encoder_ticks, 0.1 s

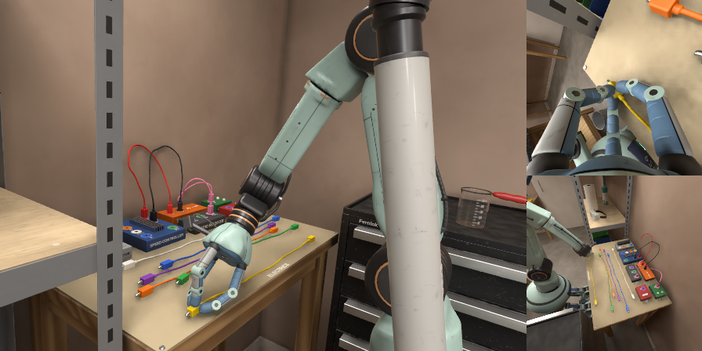R joints 0 -4 141 63 53 40, 265 177 18, -1 71 -71, 1 -71 -71, 6, tips 0 -7 143, 12 4 145, -12 4 145. Torso joints 127. Base. Camera -112 595 356, 53 -83 -19, -83 -55 8
2047,2007,3651,2759,2647,2500,6,0,-7,143,12,4,145,-12,4,145,127,0,0,2048

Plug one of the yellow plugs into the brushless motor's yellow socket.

2047,2003,3650,2756,2649,2505,0,0,-1,140,-6,-1,135,5,-3,135,127,0,0,2048
